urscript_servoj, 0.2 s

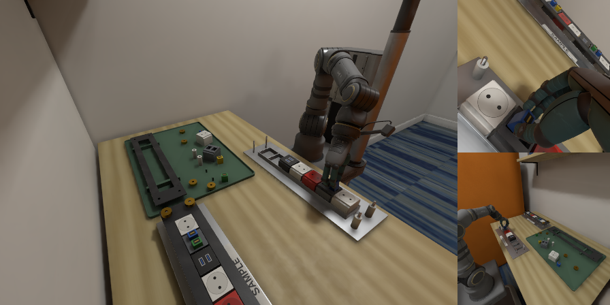R joints -32 -1 20 102 -22 52 55, 349 322 76, -10 10 -99, 98 16 -8, 16, tips 13 24 104, 18 54 105, 4 52 106. Torso joints 356. Base. Camera 790 554 453, -40 -73 -55, -87 50 -3
servoj([-0.5669, -0.0152, 0.3520, 1.7880, -0.3789, 0.9091, 0.9650])
rq_move(204)
set_thumb([0.013, 0.024, 0.104])
set_index([0.018, 0.054, 0.105])
set_middle([0.004, 0.052, 0.106])
set_torso([0.356])
set_base([0.000, 0.000, 0.0000])

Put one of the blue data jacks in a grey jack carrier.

servoj([-0.5732, -0.0061, 0.3593, 1.7837, -0.4175, 0.9218, 0.9846])
rq_move(252)
set_thumb([0.013, 0.032, 0.102])
set_index([0.017, 0.050, 0.104])
set_middle([0.003, 0.048, 0.104])
set_base([0.000, 0.000, -0.0001])
